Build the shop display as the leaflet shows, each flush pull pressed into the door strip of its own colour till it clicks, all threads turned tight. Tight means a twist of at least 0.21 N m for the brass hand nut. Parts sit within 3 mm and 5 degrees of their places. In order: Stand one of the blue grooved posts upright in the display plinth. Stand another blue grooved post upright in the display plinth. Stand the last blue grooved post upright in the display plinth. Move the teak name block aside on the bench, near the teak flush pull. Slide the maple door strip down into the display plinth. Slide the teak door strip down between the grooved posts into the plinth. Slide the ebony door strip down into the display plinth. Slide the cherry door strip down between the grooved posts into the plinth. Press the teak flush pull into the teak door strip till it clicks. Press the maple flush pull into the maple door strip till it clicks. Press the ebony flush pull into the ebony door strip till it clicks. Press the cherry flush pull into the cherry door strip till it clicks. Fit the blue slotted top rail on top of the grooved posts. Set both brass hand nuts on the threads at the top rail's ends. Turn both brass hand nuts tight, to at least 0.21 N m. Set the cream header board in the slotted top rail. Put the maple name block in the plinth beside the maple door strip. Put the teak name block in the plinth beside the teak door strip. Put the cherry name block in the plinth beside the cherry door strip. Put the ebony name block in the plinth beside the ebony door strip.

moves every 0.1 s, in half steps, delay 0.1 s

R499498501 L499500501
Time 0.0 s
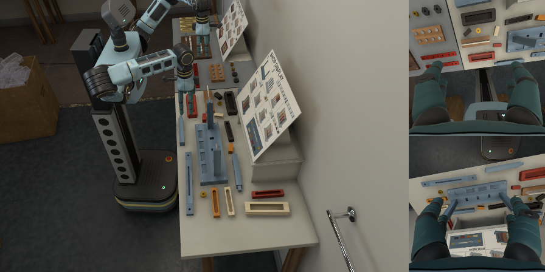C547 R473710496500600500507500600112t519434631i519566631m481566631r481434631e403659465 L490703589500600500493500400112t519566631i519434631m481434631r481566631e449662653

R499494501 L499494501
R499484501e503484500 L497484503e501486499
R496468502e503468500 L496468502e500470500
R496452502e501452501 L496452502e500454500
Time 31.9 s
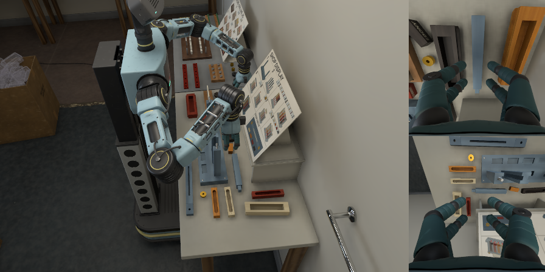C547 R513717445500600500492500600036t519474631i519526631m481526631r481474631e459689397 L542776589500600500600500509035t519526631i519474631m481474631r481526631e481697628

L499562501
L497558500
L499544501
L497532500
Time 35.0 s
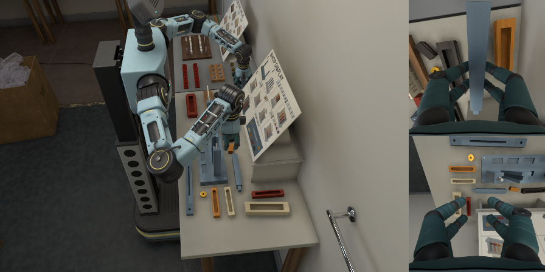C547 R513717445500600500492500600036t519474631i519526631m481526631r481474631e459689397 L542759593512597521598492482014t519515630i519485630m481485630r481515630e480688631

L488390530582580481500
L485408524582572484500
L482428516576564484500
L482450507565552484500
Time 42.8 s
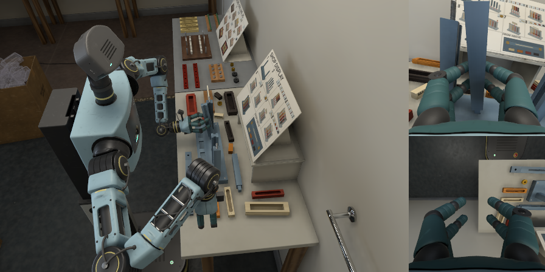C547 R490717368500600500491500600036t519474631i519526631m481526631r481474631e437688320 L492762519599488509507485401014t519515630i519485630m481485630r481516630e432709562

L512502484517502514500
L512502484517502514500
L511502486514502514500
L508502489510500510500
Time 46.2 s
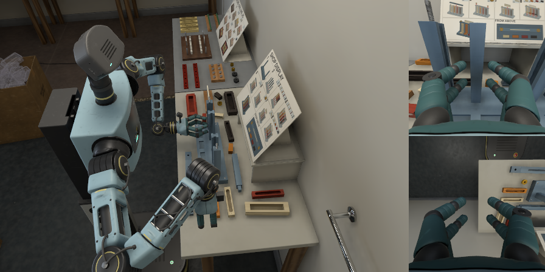C547 R490717368500600500491500600036t519474631i519526631m481526631r481474631e437688320 L484761512600497507507496400036t519526631i519474631m481474631r481526631e428709563

L486412431465508467500e501522487
L514394422458510463500e522522480
L549388428448506467500e540520475
L577392440442498477500e550516473
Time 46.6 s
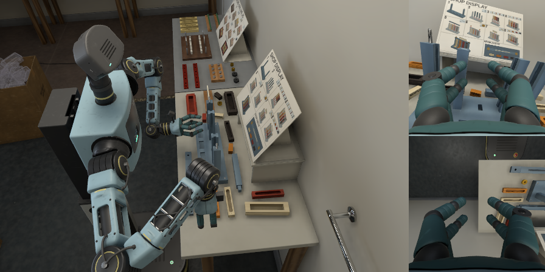C547 R490717368500600500491500600036t519474631i519526631m481526631r481474631e437688320 L484747501598482505501477403036t519526631i519474631m481474631r481526631e430713560

L604410461431486500500e556514468
L617432476420476520500e560512463
L612458493409470537500
L598480505403466546500
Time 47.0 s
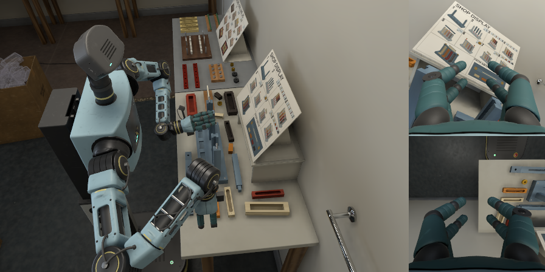C547 R490717368500600500491500600036t519474631i519526631m481526631r481474631e437688320 L505732495597493525514434426036t519526631i519474631m481474631r481526631e440715554

L577500512399462550500
L563510516399460550500
L546518516399454550500
L534522513402450550500e528510471
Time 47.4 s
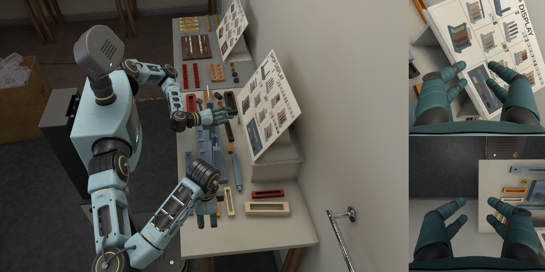C547 R490717368500600500491500600036t519474631i519526631m481526631r481474631e437688320 L516733498587533537544414473036t519526631i519474631m481474631r481526631e445717549

L524522507405444547500e528512465
L517520500408440547500
L510520493410436547500
L503522489413434547500
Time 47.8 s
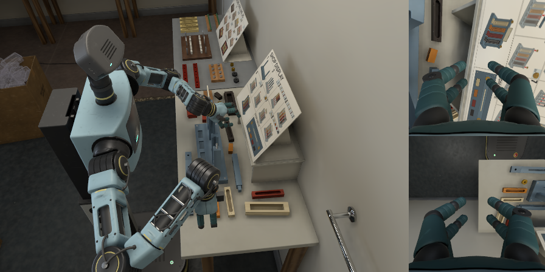C547 R490717368500600500491500600036t519474631i519526631m481526631r481474631e437688320 L520739498555578529564438545036t519526631i519474631m481474631r481526631e449720543

L498522484418430546500e522522451
L498520479422426547500e525498474
L495520473426424551500e530474498
L494520469429422554500e526460516
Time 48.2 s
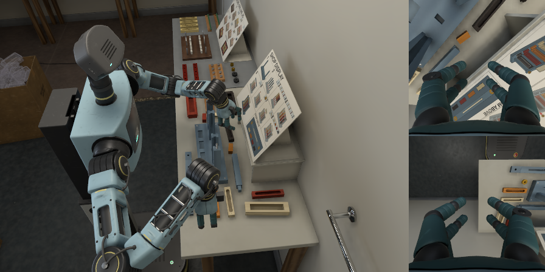C547 R490717368500600500491500600036t519474631i519526631m481526631r481474631e437688320 L520743495527596506548481585036t519526631i519474631m481474631r481526631e453721537

L489524462432422557500e519466518
L489530456435426559500e509486505
L489542451445442555500e501508487
L492552448454464545500
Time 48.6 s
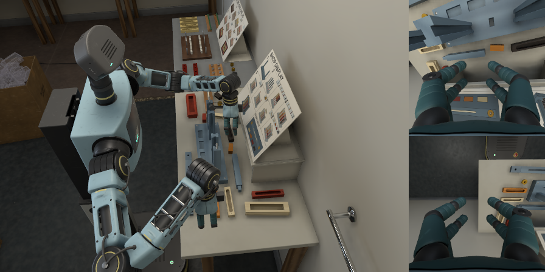C547 R490717368500600500491500600036t519474631i519526631m481526631r481474631e437688320 L518748486496595468498532595036t519526631i519474631m481474631r481526631e456718538

L490564446471498525500
L489568448483528503500
L491564455498554484500
L492554465506568473500
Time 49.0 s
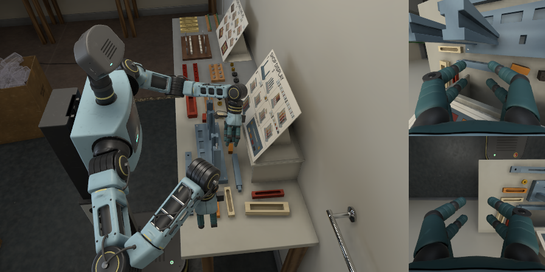C547 R490717368500600500491500600036t519474631i519526631m481526631r481474631e437688320 L517758477485589456498544590036t519526631i519474631m481474631r481526631e456721532

L495544473512570467500
L497536480513568469500
L498528482514562471500
L500522486514556474500
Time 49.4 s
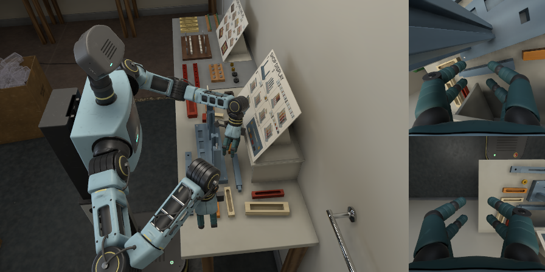C547 R490717368500600500491500600036t519474631i519526631m481526631r481474631e437688320 L516766472485594469542535584036t519526631i519474631m481474631r481526631e459721529

L503518486512552476500
L504514487514550477500
L507510487514550480500
L507510490514548480500
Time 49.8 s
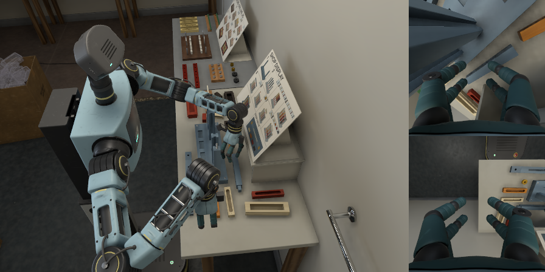C547 R490717368500600500491500600036t519474631i519526631m481526631r481474631e437688320 L517770470491598482573519565036t519526631i519474631m481474631r481526631e462719526

L507510490514548480500
L505510489514548480500
L505510489514548480500
L505510489514546480500
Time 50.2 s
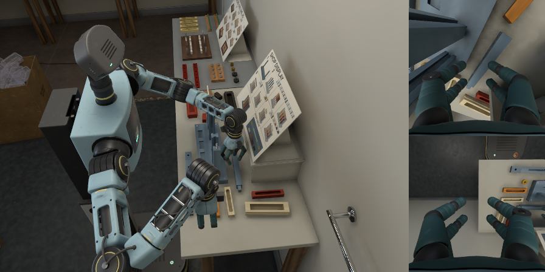C547 R490717368500600500491500600036t519474631i519526631m481526631r481474631e437688320 L519771468497600491589507546036t519526631i519474631m481474631r481526631e464718524

L507510490512546481500
L507510490512544481500
L505510491512542481500
L503508491511538483500
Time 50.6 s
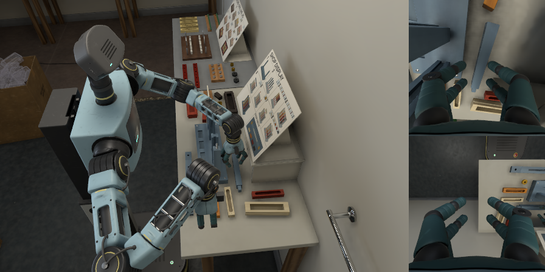C547 R490717368500600500491500600036t519474631i519526631m481526631r481474631e437688320 L521773466507600498598494519036t519526631i519474631m481474631r481526631e465717523

L500504494507526490500
L500502497
L499500501501504499500
hold
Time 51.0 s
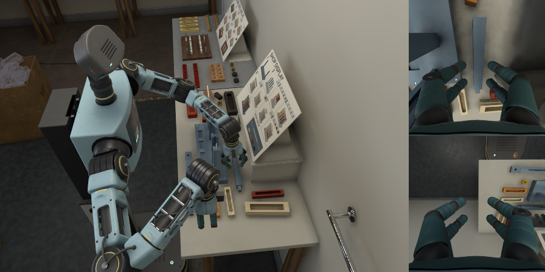C547 R490717368500600500491500600036t519474631i519526631m481526631r481474631e437688320 L521774465512599501599488505036t519526631i519474631m481474631r481526631e465717523

hold
hold
hold
Le510484504
Le524456512
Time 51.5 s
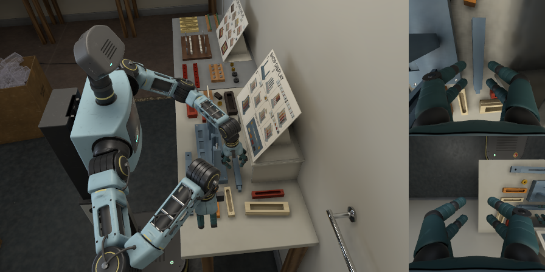C547 R490717368500600500491500600036t519474631i519526631m481526631r481474631e437688320 L521774465513599501599487504036t519526631i519474631m481474631r481526631e465716523

L499498501e537430516
L499498501e541412515
Le540410505
L497498503499500501500e537406496
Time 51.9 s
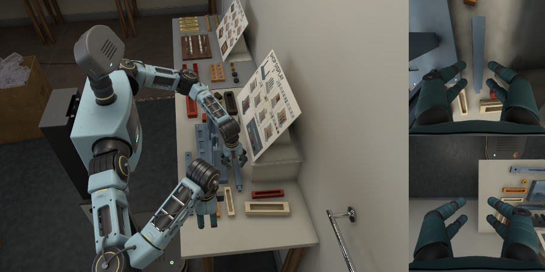C547 R490717368500600500491500600036t519474631i519526631m481526631r481474631e437688320 L521774465513599501599487504036t519526631i519474631m481474631r481526631e472703526

Le532404489
Le531402477
Le525404468
Le520408459
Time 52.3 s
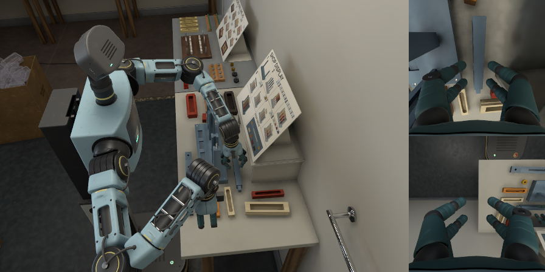C547 R490717368500600500491500600036t519474631i519526631m481526631r481474631e437688320 L521775465513599501599487504036t519526631i519474631m481474631r481526631e477687523

Re500506500 L500496506
Le508468477
L499498504
hold
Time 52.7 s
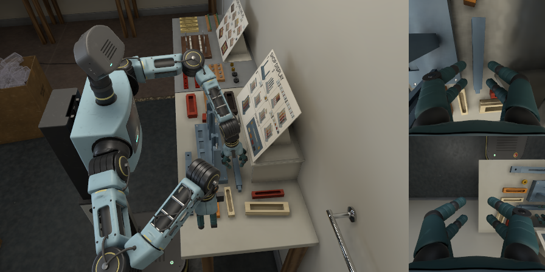C547 R490717368500600500491500600036t519474631i519526631m481526631r481474631e437689320 L521774465513599501599487504036t519526631i519474631m481474631r481526631e479678519

hold
hold
L495500509
L493502519
L494510527
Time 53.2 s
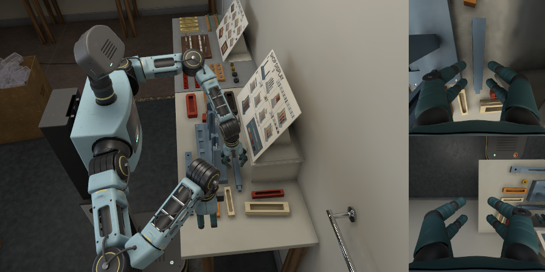C547 R490717368500600500491500600036t519474631i519526631m481526631r481474631e437689320 L521775466513599501599487504036t519526631i519474631m481474631r481526631e478678519

L498520526
L502534518
L507544510
L510548504499498501500
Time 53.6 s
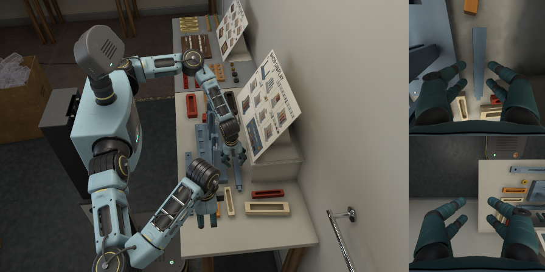C547 R490717368500600500491500600036t519474631i519526631m481526631r481474631e437689320 L522780470512599501599488504036t519526631i519474631m481474631r481526631e478681520

L511544503499500504500
L509538503499500507500
L506534503499500510500
L503526503
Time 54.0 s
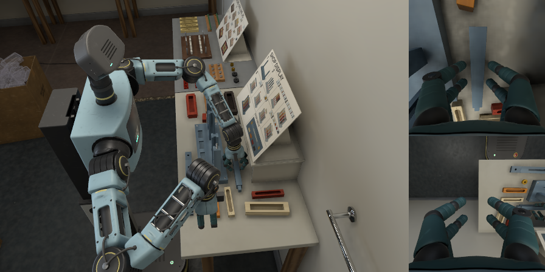C547 R490717368500600500491500600036t519474631i519526631m481526631r481474631e437689320 L524788470507600500600493505036t519526631i519474631m481474631r481526631e478688517

L501518501499500507500
L501510501
hold
hold
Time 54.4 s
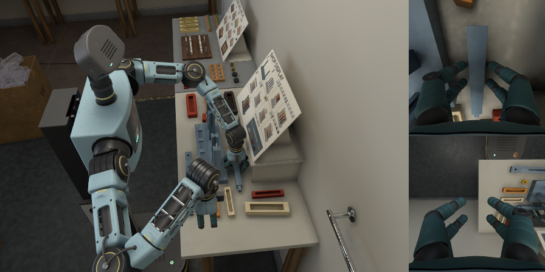C547 R490717368500600500491500600036t519474631i519526631m481526631r481474631e437689320 L524790470505600500600495504036t519526631i519474631m481474631r481526631e478691516

Lt500493500i500506500m500506500r500493500
Lt500496499i500502499m500503499r500497499
Lt500492498i500511497m500511497r500488497
Lt500495500i500505500m500505500r500494500
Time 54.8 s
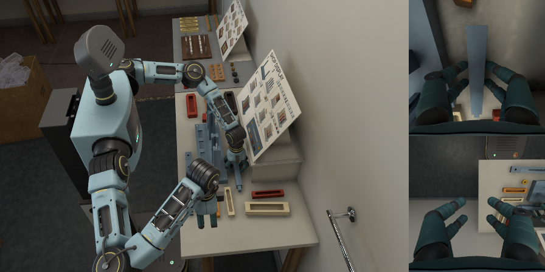C547 R490717368500600500491500600036t519474631i519526631m481526631r481474631e437689320 L524790470505600500600495504027t519521631i519478630m481478630r481521631e478691516

Li500503501m500503501
Lt500497501i500497502m500497502r500503501
Lt500497499i500505499m500505499r500494498
Lt500491496i500515494m500515494r500485493
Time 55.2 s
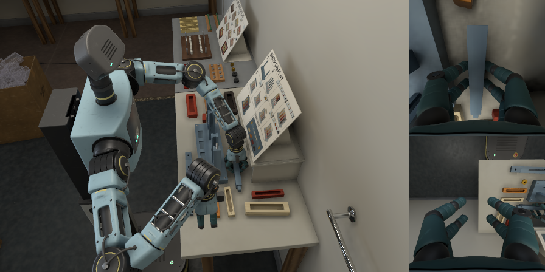C547 R490717368500600500491500600036t519474631i519526631m481526631r481474631e437689320 L524790470505600500600495504021t519517631i519480631m481480631r481518631e478691516

Lt500486493i500524489m500525489r500476489
Lt500486494
hold
Lt500488495
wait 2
L493478502500500492500
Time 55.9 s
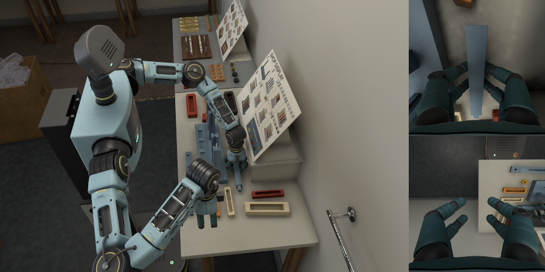C547 R490717368500600500491500600036t519474631i519526631m481526631r481474631e437689320 L524790470505600500600495504014t519514629i519484630m481484630r481514629e478691516

L487456502501500484500e501464528
L483438500e498456537
L477432500501498493500
L479430499497494503500
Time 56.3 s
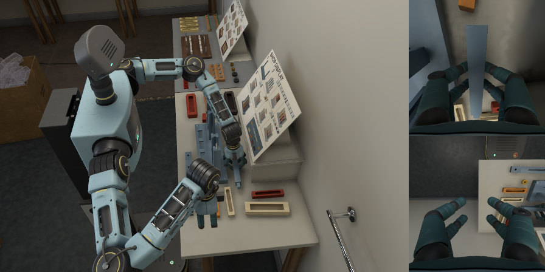C547 R490717368500600500491500600036t519474631i519526631m481526631r481474631e437689320 L521780469512599501599488505014t519514629i519484630m481484630r481514629e478684521

L479430496496488510500
L484432493495480520500
L486432492492476526500
L491428492494478527500
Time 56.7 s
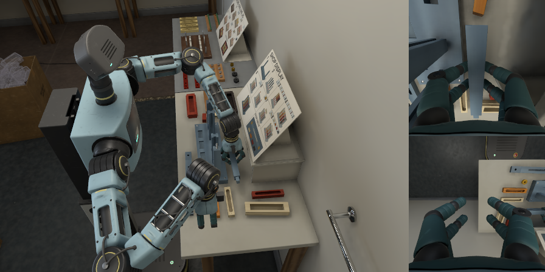C547 R490717368500600500491500600036t519474631i519526631m481526631r481474631e437689320 L519769468504600499599496514014t519514629i519484630m481484630r481514629e477679525

L496422493495486523500e501474496
L503414497495494520500
L507404501493504516500
L506388514490516516500
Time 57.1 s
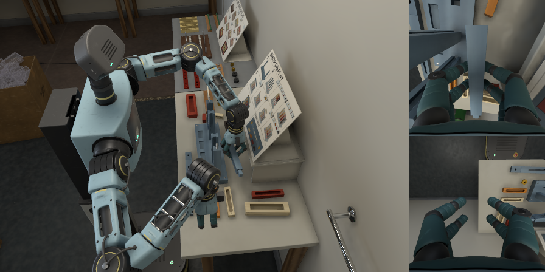C547 R490717368500600500491500600036t519474631i519526631m481526631r481474631e437688320 L519755467492600495598509520014t519514629i519484629m481484630r481514629e477674525

L499374530488530513500e484458531
L484366551486548506500e470454557
L466372570487566499500e459450572
L452390584501582490500e451452575
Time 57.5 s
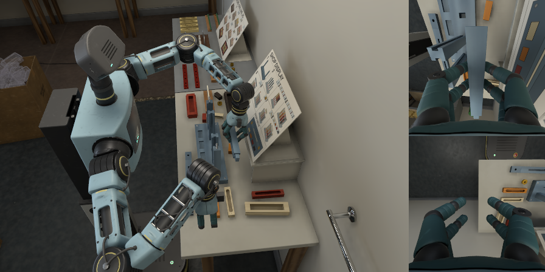C547 R491717368500600500491500600036t519474631i519526631m481526631r481474631e437689320 L517733474487599490599513495014t519514629i519484629m481484630r481514629e472667534

L445414592519592483500e450452563
L448444589542594476500e460452539
L456468580562590473500t500489496r500479490e473454516
L469490567576584467500e487454493
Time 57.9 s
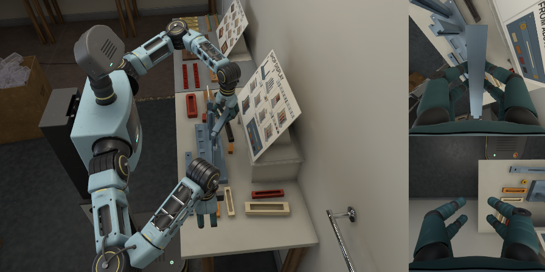C547 R490717368500600500491500600036t519474631i519526631m481526631r481474631e437689320 L509722490501599514584507446014t519514629i519484629m481484630r481514629e464658544

L481504557580576460500
L500518544572568448500
L515530531561560436500
L529538514542554418500
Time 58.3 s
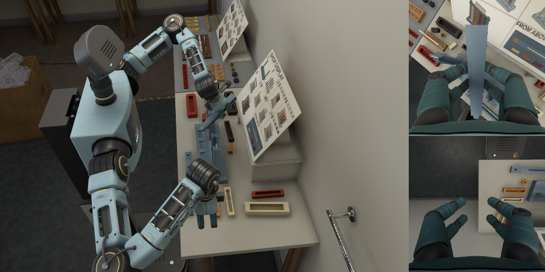C547 R490717368500600500491500600036t519474631i519526631m481526631r481474631e437689320 L509724499540579546559516421014t519514629i519484629m481484630r481514629e463653541

L530542501523550406500
L511538491511544397500
L490528487501538398500
L474518486497528422500
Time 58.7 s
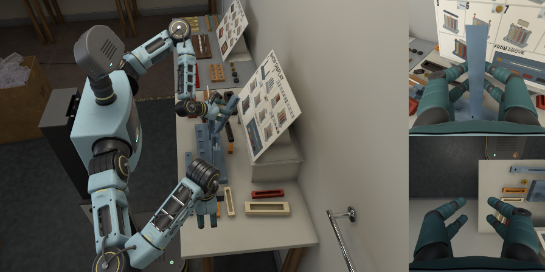C547 R490717368500600500491500600036t519474631i519526631m481526631r481474631e437689320 L514729499585536538541498409014t519514629i519484629m481484630r481514629e469659536

L470510491495518451500
L473506496497510472500
L474506498497506480500e510540496
Re499500499 L472520468488512489500e483610556
